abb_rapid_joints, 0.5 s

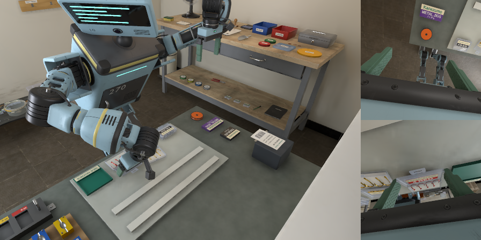R joints 138 38 -119 83 123 -96 38, 493 -266 40, -50 0 -86, 1 -100 0, 87. L joints 154 45 -80 103 121 -114 66, 430 228 318, 0 0 -100, 0 -100 0, 110. Torso joints 317. Base. Camera 1045 -602 687, -56 60 -57, 72 69 2
T_ROB_R: MoveAbsJ [137.6,37.5,-118.9,83.0,123.5,-96.0,37.9], vmax, fine, tool0;
T_ROB_R: g_MoveTo 87.2;
T_ROB_L: MoveAbsJ [153.9,45.3,-80.2,102.8,120.7,-114.3,66.3], vmax, fine, tool0;
T_ROB_L: g_MoveTo 110.0;
Set_torso [316.6];
Set_base [0.0,0.0,0.0];

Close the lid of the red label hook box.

T_ROB_R: MoveAbsJ [148.9,58.8,-116.5,125.3,88.3,-73.6,64.7], vmax, fine, tool0;
T_ROB_R: g_MoveTo 82.5;
T_ROB_L: MoveAbsJ [153.9,45.2,-80.3,102.7,120.6,-114.3,66.3], vmax, fine, tool0;
Set_base [-0.1,0.0,0.0];
